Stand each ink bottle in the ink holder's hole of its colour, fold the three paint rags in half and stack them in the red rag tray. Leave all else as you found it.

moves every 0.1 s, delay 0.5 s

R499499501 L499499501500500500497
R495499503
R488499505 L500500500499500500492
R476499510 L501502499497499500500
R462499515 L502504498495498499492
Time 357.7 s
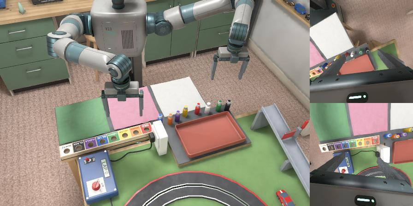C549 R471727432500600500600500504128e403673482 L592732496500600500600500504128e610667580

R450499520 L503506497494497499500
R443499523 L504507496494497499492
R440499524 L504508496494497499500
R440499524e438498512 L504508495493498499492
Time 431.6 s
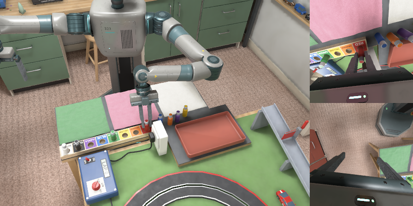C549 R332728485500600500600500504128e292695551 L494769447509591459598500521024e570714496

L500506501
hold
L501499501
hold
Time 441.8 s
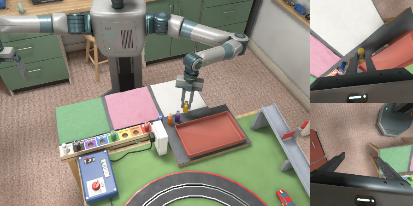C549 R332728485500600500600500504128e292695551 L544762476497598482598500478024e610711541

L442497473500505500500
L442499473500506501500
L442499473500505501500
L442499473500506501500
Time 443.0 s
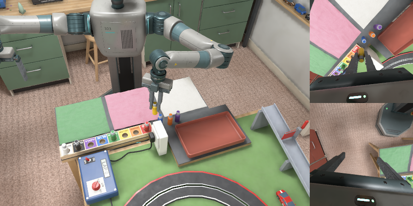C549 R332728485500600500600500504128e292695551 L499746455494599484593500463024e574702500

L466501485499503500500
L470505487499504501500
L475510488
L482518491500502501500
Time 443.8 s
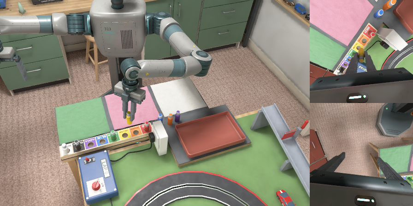C549 R331728485500600500600500504128e292695551 L471747441492599485589500455024e551702487

L501528501
L502522501e501511500
L501515501
L501507501
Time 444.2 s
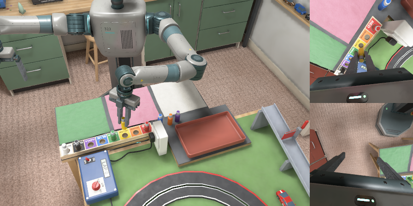C549 R332728485500600500600500504128e292695551 L467755439492599485589500454024e548707486

hold
hold
hold
hold
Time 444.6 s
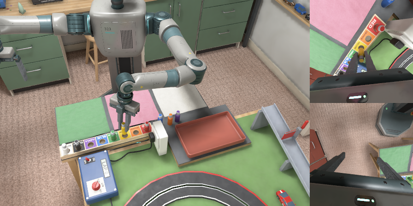C549 R332728485500600500600500504128e292695551 L467764439492599485589501454024e549711486

hold
hold
hold
hold
L501500501
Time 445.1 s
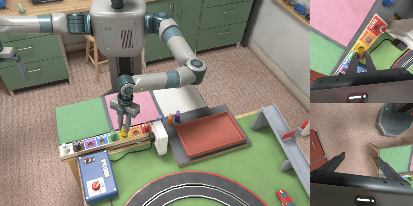C549 R332728485500600500600500504128e292695551 L467765439491599485589501454024e549711486

L501502501
L501505501499500499500
L501506501
L501507502
L501506502
L501506501
L501506501
L501506500
L501506501
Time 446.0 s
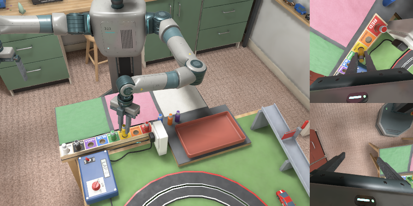C549 R332728485500600500600500504128e292694551 L467767439492598484589499454024e549712486

L501506501
L501506501
L501506501
L501505501
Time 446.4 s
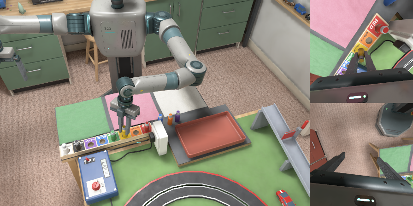C549 R332728485500600500600500504128e292694551 L467770439492598484589499454024e549714486

hold
hold
L501501501500500500511
hold
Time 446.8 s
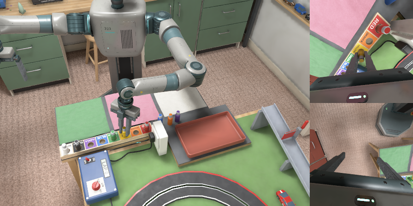C549 R332728485500600500600500504128e292694551 L467772439492598484589499454024e549715486

hold
hold
hold
hold
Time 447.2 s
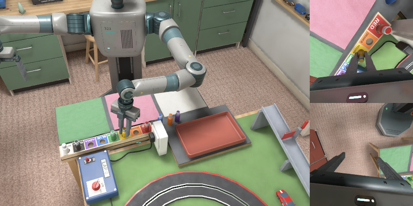C549 R332728485500600500600500504128e292694551 L467773439492598484589499454029e549716486

L500488501
L501476501
L501458501
L503447502
L514445506500502501500e509469504
L527452512499503501500
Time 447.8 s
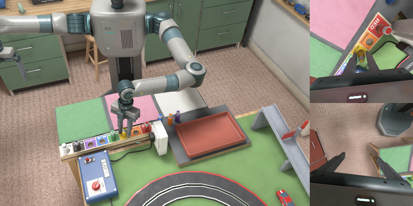C549 R332728485500600500600500504128e292694551 L467773439492598484589499454035e549715486

L543468519499504501500
L554483523499505501500
L559494525499506501500
L561499526499506502500
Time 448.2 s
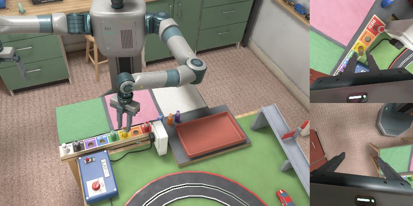C549 R331728485500600500600500504128e292695551 L468758439492598484588499453035e549707486

L560500527499506502500
L561499527498506501503e557505541
L560499527499506501500
L558499526499506501500
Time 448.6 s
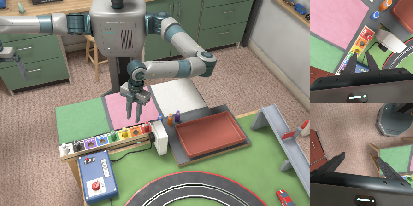C549 R332728485500600500600500504128e292695551 L483750446490598483586500449035e565704493

L555499524499505501500
L552500522499505501500
L548500521499504501500
L543502519499504501500
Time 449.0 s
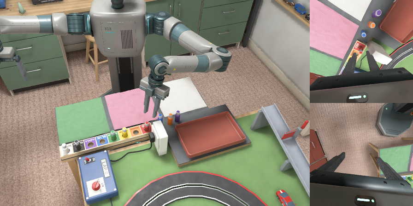C549 R332728485500600500600500504128e292695551 L503750454487597481582500443038e584706507

L538507517499504501500
L531514514
L522520510
L514523506500501500500
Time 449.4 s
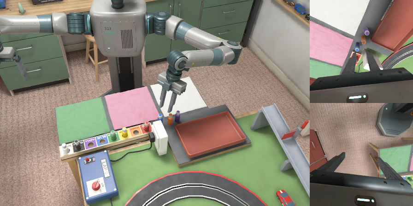C549 R332728485500600500600500504128e292695551 L520750462485597481578500438038e598708521

L507520503
L503515502
hold
hold
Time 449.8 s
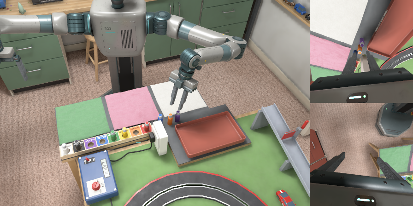C549 R332728485500600500600500504128e292695551 L531754467483597481576500435038e605711533

hold
L500500501
hold
hold
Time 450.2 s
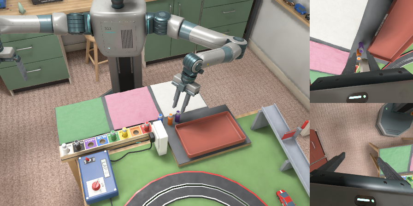C549 R332728485500600500600500504128e292694551 L533760467483597481576500435038e607714535

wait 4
L500500500
L500502500
L500504500499500499500
L500506501
L500507501
L500507501500500500500
L501507501
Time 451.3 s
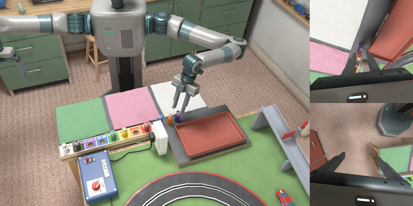C549 R332728485500600500600500504128e292694551 L533760467483597481576500435038e607714535

L501507501
L501507501
L500507501e500500500
L500507501
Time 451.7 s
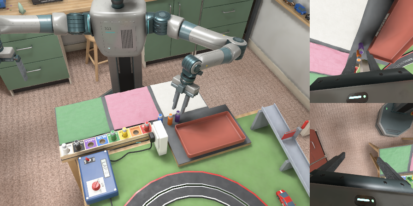C549 R332728485500600500600500504128e292694551 L533762467484597480576499435038e607715535

L500506501
L500507501
L500507501
L500507501
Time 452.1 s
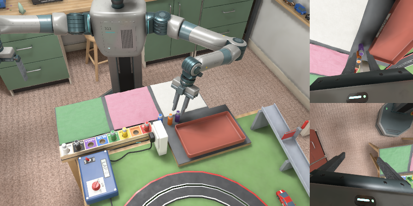C549 R332728485500600500600500504128e292695551 L533765467484597480576500435038e607716535

L500507501
L500507501
L500507501
L501507501
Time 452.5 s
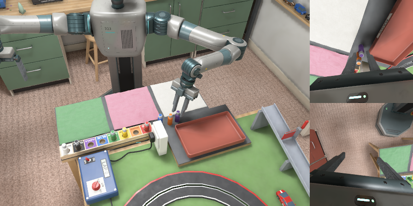C549 R332728485500600500600500504128e292695551 L533767467484597480576500435038e607716536

L501507501
L501507501
L500507501
L500506501
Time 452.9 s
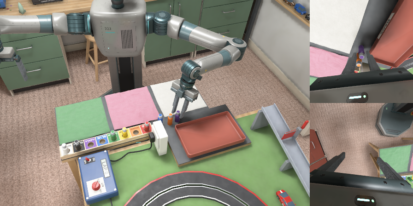C549 R332728485500600500600500504128e292695551 L533770467484597480576500435038e607717536

L500504501
hold
hold
hold
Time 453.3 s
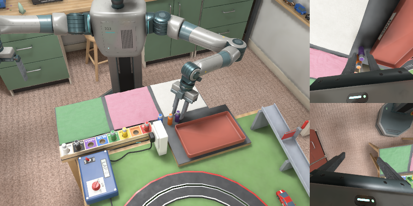C549 R332728485500600500600500504128e292695551 L533773467484597480576500435038e607718536

L500499501500500500496
hold
hold
L500499501500500500496
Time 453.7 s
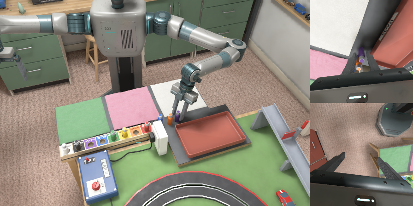C549 R332728485500600500600500504128e292695551 L533774467484597480576500435038e607719536

hold
L500499501500500500496
hold
L501499500500500500496
hold
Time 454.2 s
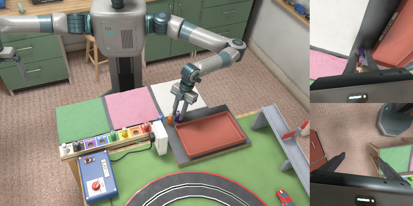C549 R332728485500600500600500504128e292695551 L533774467484597480576500435030e607719536

L501499501500500500496
L500499501
hold
hold
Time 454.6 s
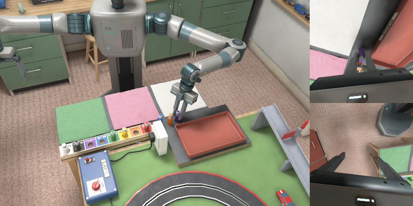C549 R332728485500600500600500504128e292695551 L533774467484597480576500435025e607719536

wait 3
L500492501
L500484501
L500472501
L500464501
L500456501
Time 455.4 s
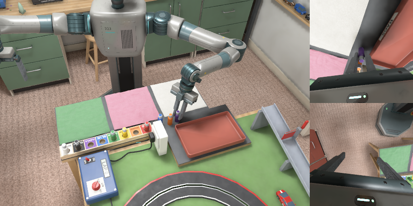C549 R332728485500600500600500504128e292695551 L533774467484597481576500435024e607719536

L499452500
L492450497e491478486
L483451494
L467463488500499500500
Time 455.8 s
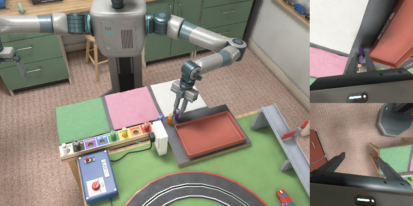C549 R332728485500600500600500504128e292695551 L533767467484597480576500435024e607716535

L454478483
L445491479
L442497478499499500500
L441499478499498501500
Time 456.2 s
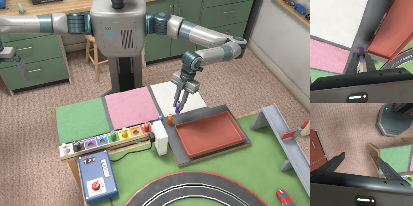C549 R332728485500600500600500504128e292695551 L531751466483597480576500435024e605710532

L441499478
L441499478e453494459
L441499478499499500500
L441499478499499500500
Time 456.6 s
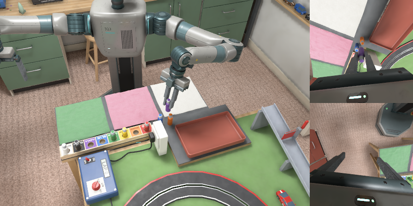C549 R332728485500600500600500504128e292695551 L515746460484597481577500436024e594706516

L441500478499498500500
L441499478
L441499478
L442499478499499501500
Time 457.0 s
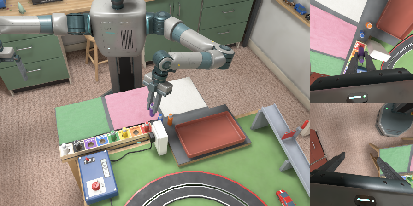C549 R332728485500600500600500504128e292695551 L495746452484597480578500437024e579704502

L442499478499498501500
L443499478e444494481
L444499479
L448499481499499500500
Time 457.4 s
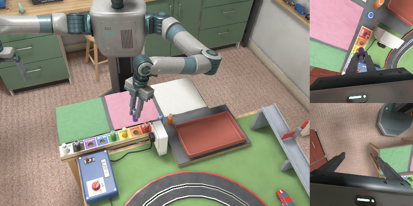C549 R332728485500600500600500504128e292695551 L475746444485597480579500438024e561703491

L453499483
L458498484499499501500
L461498485499499501500
L464499486
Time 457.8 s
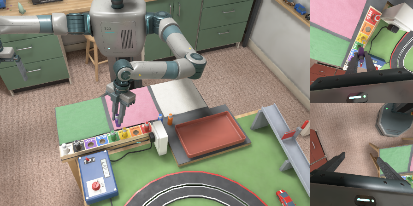C549 R332728485500600500600500504128e292695551 L456746436485597479580500440024e542701484

L466501488499499500500
L471505489
L475511491499499500500
L482518493
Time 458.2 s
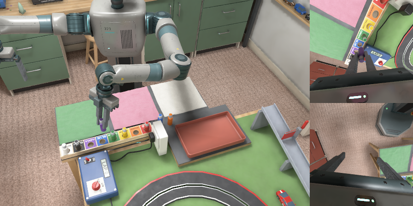C549 R331728485500600500600500504128e292695551 L443746431485597479580500440024e530700482

L488523496500499501500
L494527499e494514499
L498529500
L500528501
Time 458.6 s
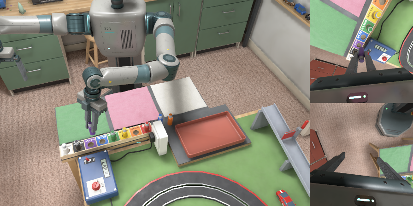C549 R331728485500600500600500504128e292694551 L431748426485597479581500441024e514701480

L501526501
L501521502
L501515501
hold
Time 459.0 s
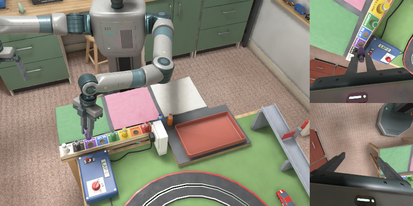C549 R332728485500600500600500504128e292694551 L427756425485597479581500442024e511705480

L501503501
hold
hold
hold
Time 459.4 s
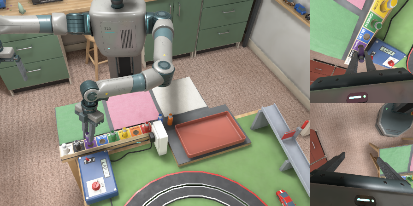C549 R332728485500600500600500504128e292694551 L427764425485597479581500442024e512710480

hold
hold
L502498501
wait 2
L501500502
L501502502
L500505502
L501506501500501499500
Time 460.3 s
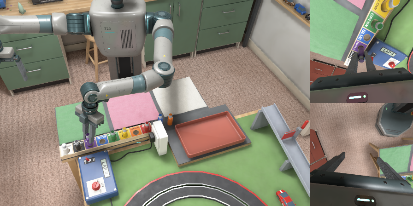C549 R332728485500600500600500504128e292694551 L427765425485597479581500442024e512710480

L501506501
L501506501
L501506502
L501506501
